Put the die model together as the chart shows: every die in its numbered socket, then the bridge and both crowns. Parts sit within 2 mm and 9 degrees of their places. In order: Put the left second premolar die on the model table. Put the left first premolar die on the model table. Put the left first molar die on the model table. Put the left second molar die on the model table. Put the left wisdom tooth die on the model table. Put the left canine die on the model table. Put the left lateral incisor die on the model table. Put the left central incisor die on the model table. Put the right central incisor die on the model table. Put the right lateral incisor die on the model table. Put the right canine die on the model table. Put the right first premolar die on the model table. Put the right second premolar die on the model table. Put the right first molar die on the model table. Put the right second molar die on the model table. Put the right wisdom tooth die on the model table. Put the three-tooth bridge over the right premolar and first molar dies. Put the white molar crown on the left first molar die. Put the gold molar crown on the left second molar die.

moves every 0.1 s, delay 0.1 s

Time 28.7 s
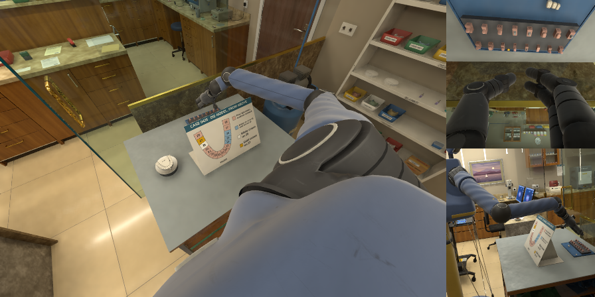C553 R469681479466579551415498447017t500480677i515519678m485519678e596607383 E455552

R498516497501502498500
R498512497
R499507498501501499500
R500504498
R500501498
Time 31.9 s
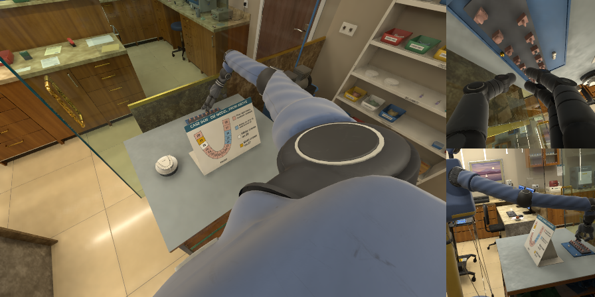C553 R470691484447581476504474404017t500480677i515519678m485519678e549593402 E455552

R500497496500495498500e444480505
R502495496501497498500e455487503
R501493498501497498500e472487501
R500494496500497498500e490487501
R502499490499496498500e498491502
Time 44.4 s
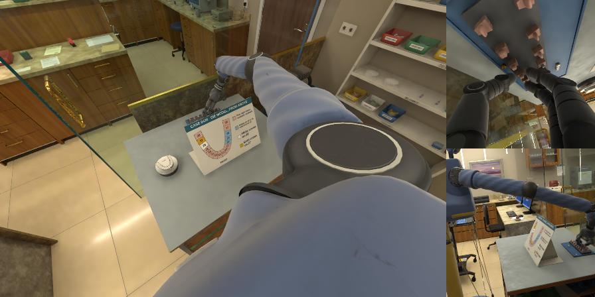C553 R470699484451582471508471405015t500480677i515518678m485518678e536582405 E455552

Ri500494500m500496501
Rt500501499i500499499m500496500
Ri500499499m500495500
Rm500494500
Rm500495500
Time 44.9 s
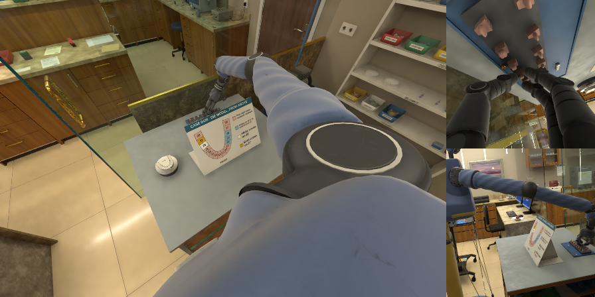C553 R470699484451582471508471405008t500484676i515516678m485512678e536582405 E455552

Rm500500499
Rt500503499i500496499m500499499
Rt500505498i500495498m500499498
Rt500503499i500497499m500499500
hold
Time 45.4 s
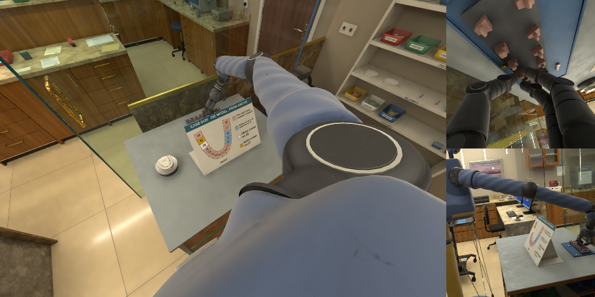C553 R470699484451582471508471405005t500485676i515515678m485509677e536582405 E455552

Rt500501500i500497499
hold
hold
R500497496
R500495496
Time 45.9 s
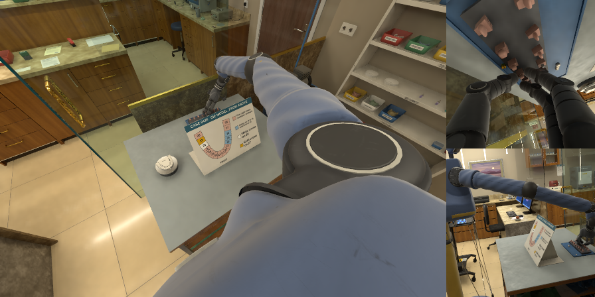C553 R470699484451582471508471405005t500484676i515515678m485509677e536582405 E455552

R500493495
R501490495t500503499
R501486495
R501482495
R498478493501501499500i500496499
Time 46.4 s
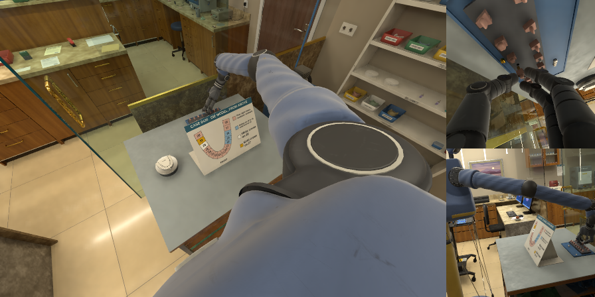C553 R470695484451582471508471405005t500485676i515516678m485509677e539579406 E455552

R494476489501502498500
R488477483502503496500
R481478477503505494500
R472480470504508492500
R466482465505510489500
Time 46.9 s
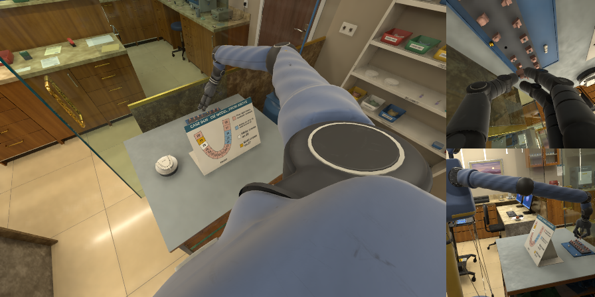C553 R464684478455587477500475403005t500485676i515515678m485509677e555573406 E455552

R461485460505511488500
R459488459505512488500t500503499
R459491458504512488500i500495498m500499499
R458493457503512489500t500504498m500498499
R459494456502512491500
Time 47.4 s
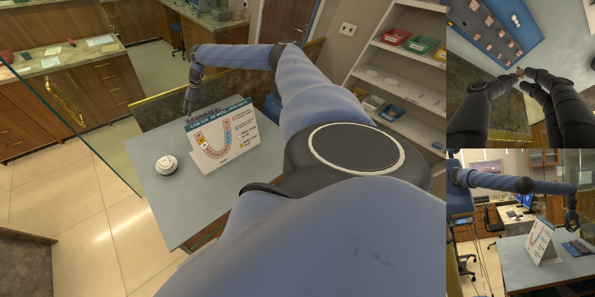C553 R444679458473596493475486404004t500485676i515515678m485508677e558571406 E455552

R460494456501512493500t500504499
R461495454500512495500i500494498e466504502
R464496454499512497500
R467496452499512499500
R471496451499512501500
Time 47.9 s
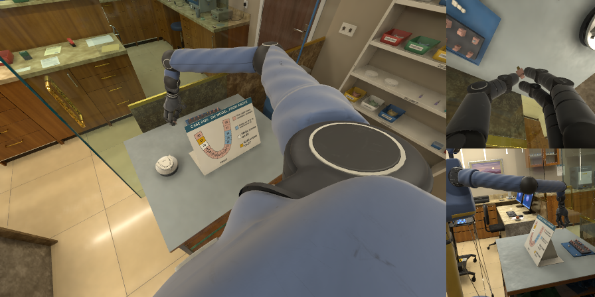C553 R424678436481598500453491412003t500485676i515515678m485507677e544573407 E455552

R477496453500511503500
R481495453500511505500
R486496453500510507500e507509498
R490497453501509508500e512509498
R494497453501509509500e518511497
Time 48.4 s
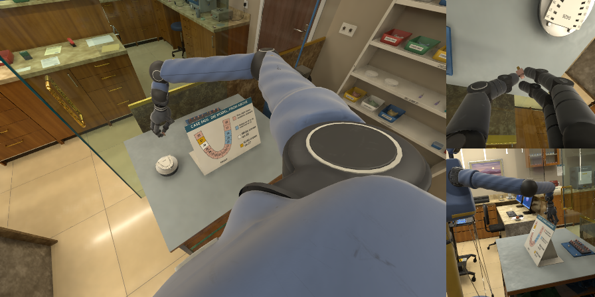C553 R413676412474597505437487423003t500485676i515515678m485507677e542578407 E455552

R499497454501510510500e521513496
R504497454502510511500
R507499455503509511500
R508499458503508510500
R507501460503507510500
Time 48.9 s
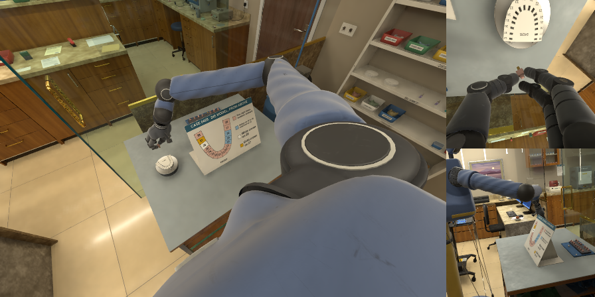C553 R414675387458589517427478435003t500485676i515515678m485507677e553585404 E455552

R505503465503507509500
R505504469502506508500
R504505473502504506500e510510495
R504507477502503504500
R502508483
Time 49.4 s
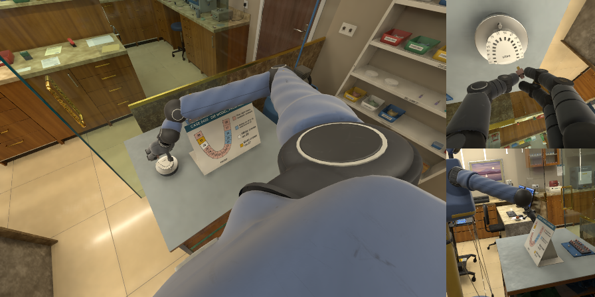C553 R416678374450583524424472441003t500485676i515515678m485507677e557591402 E455552

R502510488500500501500
R501507494500500501500
R501504497
hold
R500500498
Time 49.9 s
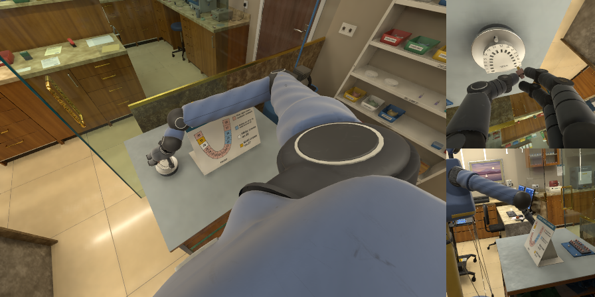C553 R417682370449582525424471441003t500485676i515515678m485507677e558595401 E455552

hold
hold
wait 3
R500499500
hold
hold
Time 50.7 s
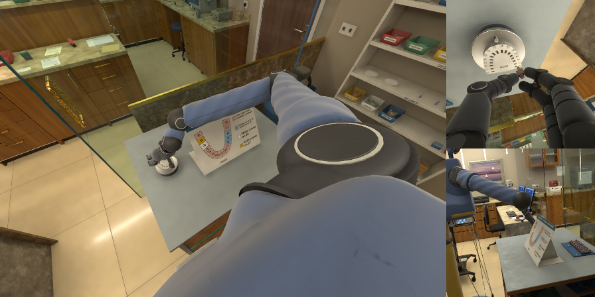C552 R417682370449582525424471441003t500485676i515515678m485507677e558595401 E455552

hold
R502499499500501500500
R503501499500502501500
R505504499500503501500
R505506498500504502500
R504506498500505502500
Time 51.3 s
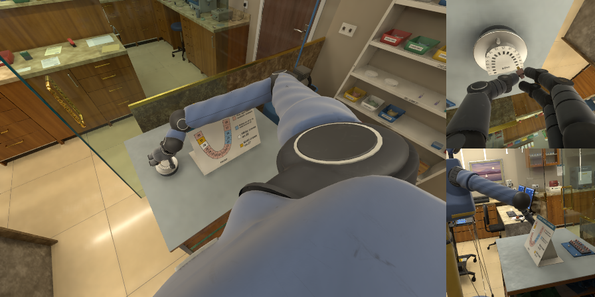C552 R418684371449582526423470443003t500485676i515515678m485507677e560596400 E455552

R503506498499505502500
R502505499
R501505499500501501500
R501503498
R501502498
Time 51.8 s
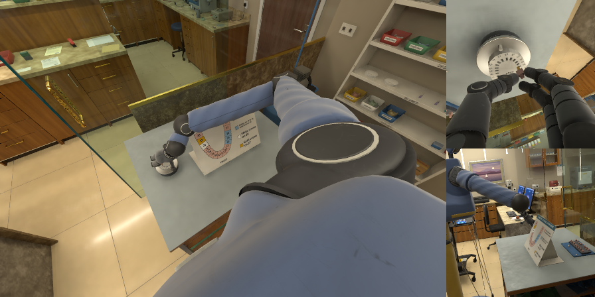C552 R419687371448581529421468448003t500485676i515515678m485507677e562598399 E455552

hold
hold
hold
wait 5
R499499498500501500500
R498499498
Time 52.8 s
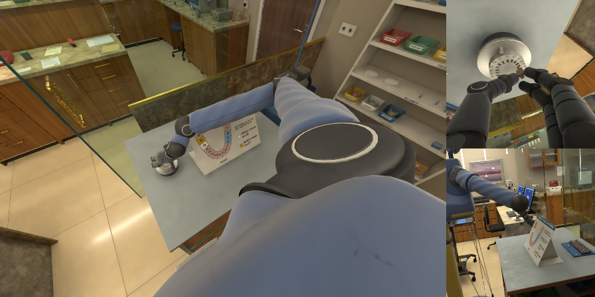C552 R419688371448581529421468448003t500485676i515515678m485507677e562599399 E455552

R497500499501502499500
R497501499
R497502499500501500500
R499502500500501500500
R499501500
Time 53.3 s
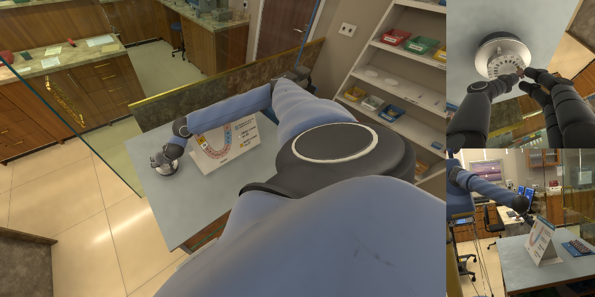C552 R418690371449581530419468450003t500485676i515515678m485507677e560600399 E455552

R499500499
hold
R500499499
hold
hold
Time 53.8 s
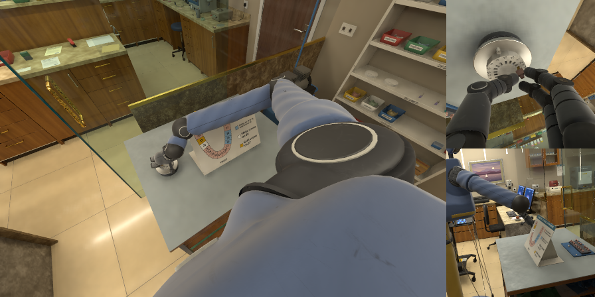C552 R418690371450581531419468450003t500485676i515515678m485507677e560601399 E455552

hold
R500500498t500501499i500495498m500501500
R500501498m500501501
R500501498
R500500498t500501500i500497499
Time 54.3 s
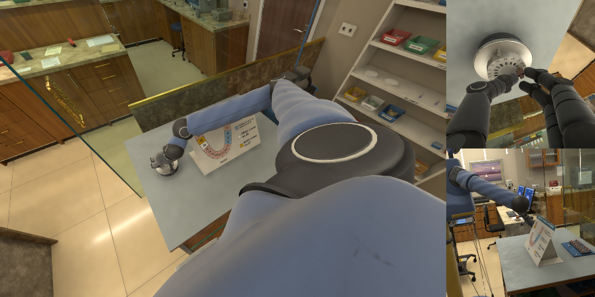C552 R418691371450581531419468450004t500484676i515515678m485508677e560601398 E455552

Rt500501500i500499500m500500499
R500499499t500499500i500501500
Rt500498500i500503500m500502499
Rt500497500i500504500m500504500
Rt500496500i500504500m500505500
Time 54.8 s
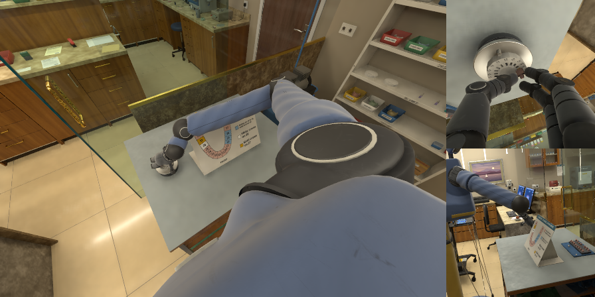C552 R418691371450581531419468450007t500483676i515517678m485508676e560601398 E455552

Rt500496500i500502500
Rt500496500
Rt500496501
Rt500496501
hold
Rt500496501
hold
Rt500496502
R500495498
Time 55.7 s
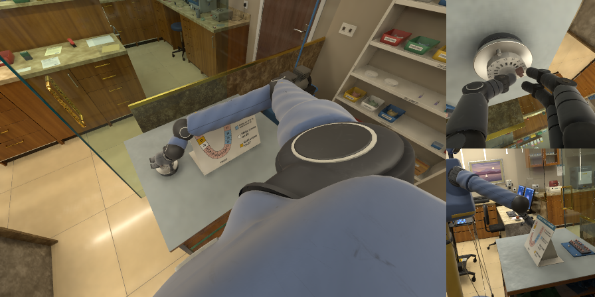C552 R418691371450581531419468450014t500480675i515520678m485513676e560601398 E455552

R500490499e501492503
R500481499t500499501m500502501
R500474501t500502499m500505501
R498472506499498498500t500503499i500499500
R497475515498496496500m500504501
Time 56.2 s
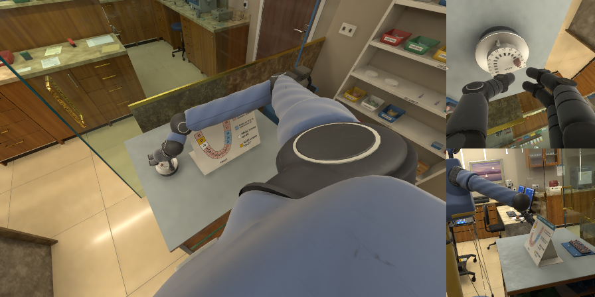C553 R418683372449581531419468450017t500478677i515520678m485516677e559598400 E455552

R496480526497493494500
R494485536495491492500
R493490543495490490500
R493494547495488489500m500501500e488478508
R494497546496488490500
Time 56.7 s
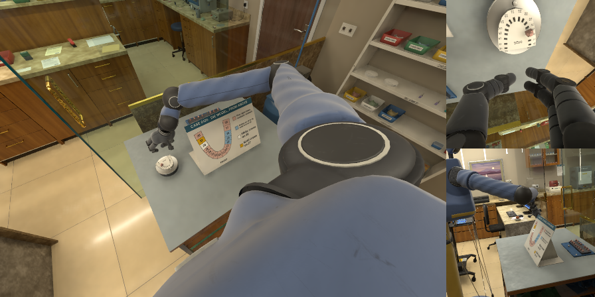C553 R416676389457589517424475440017t500479676i515519678m485518678e557587403 E455552

R495499545497489491500
R499502544498489491500
R503501545498488491500
R509502546499488492500
R513502547499488493500
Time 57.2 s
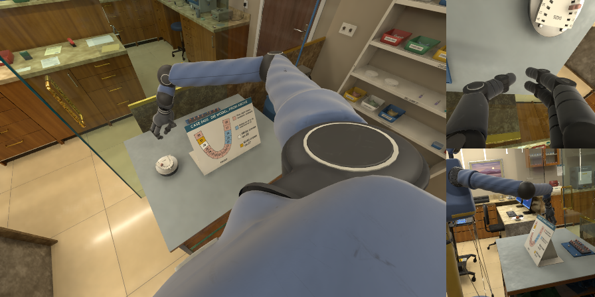C553 R416677413469595504435482426017t500479676i515519678m485519678e550580406 E455552

R519504547500487493500
R522503546501487494500e491489503
R527503545501487494500
R530502544501487494500
R534503544501486495500
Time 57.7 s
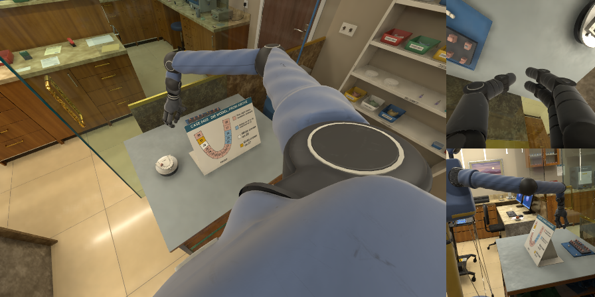C553 R428679438480598496453487413017t500479676i515519678m485519678e546575407 E455552

R536503542501486495500
R538503541501486495500e492490502
R538503539501486495500e489481503
R538504538501486496500e488482503
R538504536502486496500e487489503
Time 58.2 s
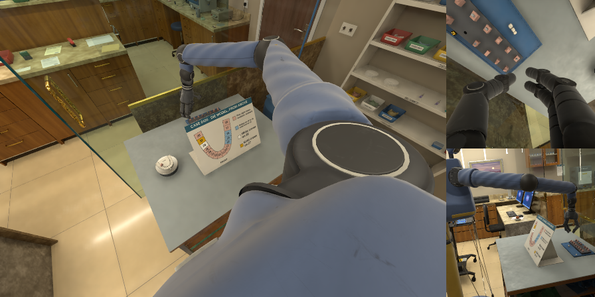C553 R447682460489599492476490403017t500479676i515519678m485519678e544569408 E455552

R536504533502488495500e484490501
R532504531502489495500e479492501
R528504528502489495500e477497500
R526506524502490495500e478503499
R523506520503492496500e481505500
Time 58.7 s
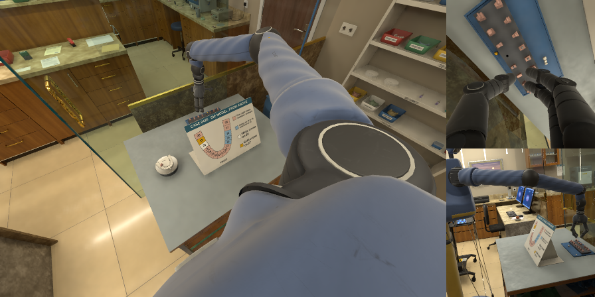C553 R466686479498600492499492400017t500479676i515519678m485519678e537562409 E455552

R520506518503494496500e481506499
R518507515502495497500
R515508512501496498500
R511507509501498499500
R507508505
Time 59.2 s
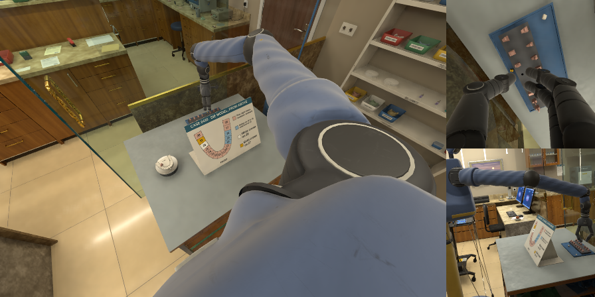C553 R475690487503600494507494400017t500479676i515519678m485519678e533564408 E455552

R504506502501500499500
R502504499
hold
hold
hold
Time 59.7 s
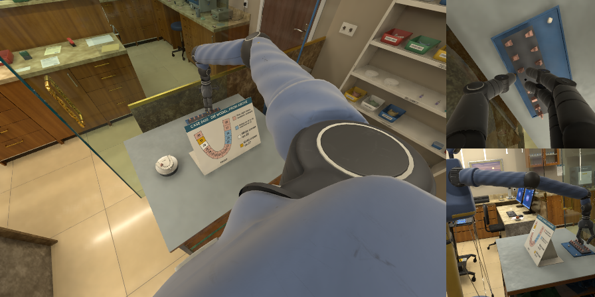C553 R476693488504600495507494400017t500479676i515519678m485519678e531566408 E455552

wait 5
R501497497
hold
hold
hold
R500500497
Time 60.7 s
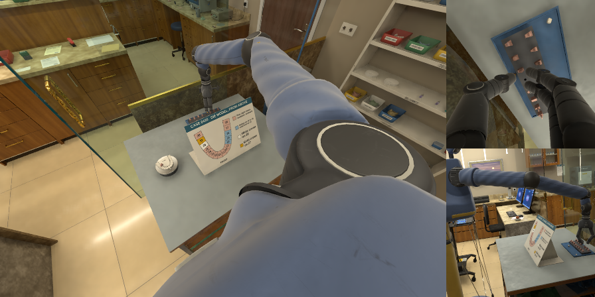C553 R476693488504600495507495400017t500479676i515519678m485519678e532566408 E455552

R500503497
R501506497500501500500
R501509497
R501509498
R500508498
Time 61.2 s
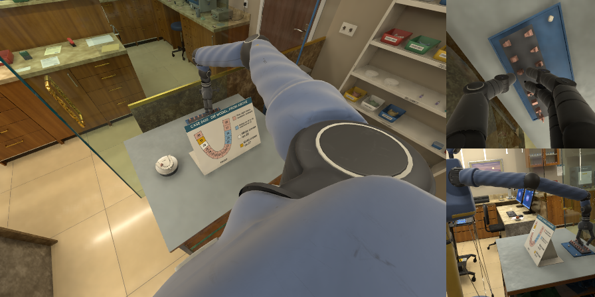C553 R476697488504600494506494400017t500479676i515519678m485519678e530568408 E455552

R500506497
R500504497
R500501498
R500500498
hold
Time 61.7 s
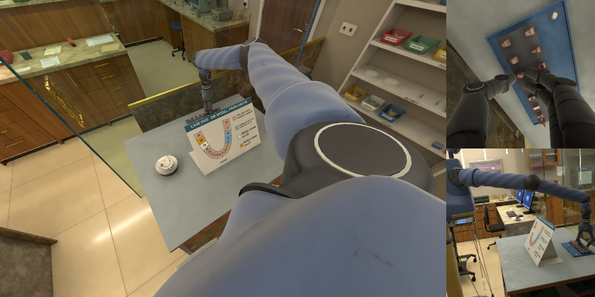C553 R476700488504600495506494400017t500479676i515519678m485519678e530570407 E455552

hold
Rt500504500i500495500m500496500
Rt500505500i500494500
Rt500505500i500494500m500496500
Rt500505500i500494499m500495500
Rt500499500i500499499
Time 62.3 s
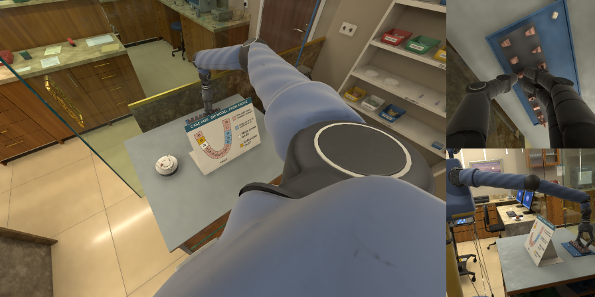C553 R476700488503600495506494400009t500483677i515515679m485515678e530570407 E455552

Rm500495500
Rm500495500
Rm500495500
Rt500503499i500498500m500500499
Rt500506498i500496499m500499499
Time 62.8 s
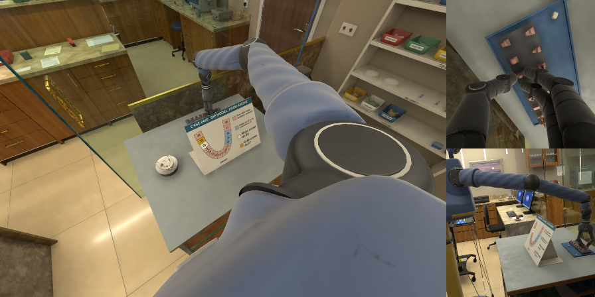C553 R476700488503600495506494400007t500482677i515515678m485509678e530570407 E455552

hold
Ri500495498
hold
Ri500494498
hold
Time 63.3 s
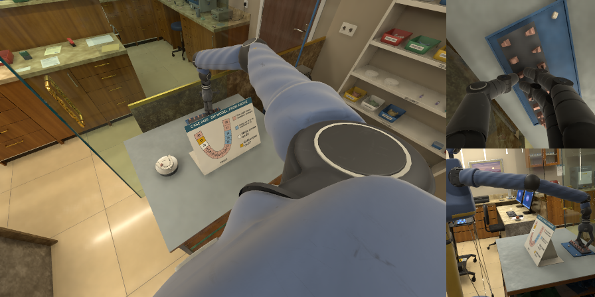C553 R476700488503600495506494400004t500484676i515514678m485508677e530570407 E455552

hold
R500497498
R500495498
R501492498
R501490497
R500486497
R499481497
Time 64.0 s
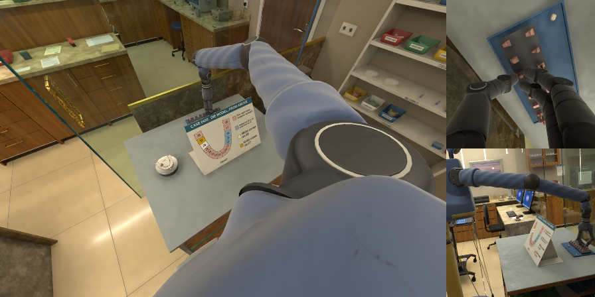C553 R476698488503600495506495400004t500484676i515514678m485508677e531569408 E455552

R498476495500501500500
R495473491500502500500
R488474484500504500500
R480477477499506500500e497491500
R473481469499509500500e494487501
